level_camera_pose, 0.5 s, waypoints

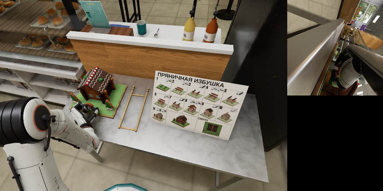R -396 794 539, 21 30 93, -97 -3 23, 14, tips 24 42 155, 24 92 157, 9 62 105, -14 59 92, -30 55 84. Base. Camera 837, -7 80 60, 100 9 0
R401699385521530593403497523014t500500500i500500500m500500500r500500500l500500500 B500500500

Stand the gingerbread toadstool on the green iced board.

R398695374522530593403497523014t500499500r500499501l500501501
